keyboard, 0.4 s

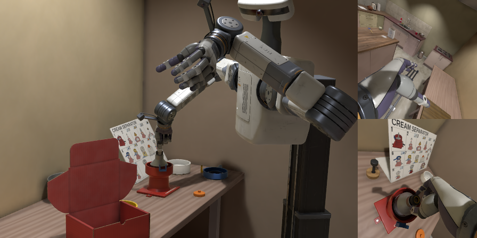R -69 541 2189, 1 100 1, -10 -1 99, 22, tips 15 21 124, 15 73 126, 6 43 70, -9 40 61, -21 39 55. L -19 97 1116, -84 46 -29, -33 -1 94, 96, tips 15 12 123, 21 -106 124, 4 -106 125, -13 -107 122, -28 -104 102. Base. Camera 723, 1 18 98, 100 -3 0

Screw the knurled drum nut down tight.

R> a2 r1 s1 q47 middle 0 0 1 ring -1 0 3 little 0 0 1
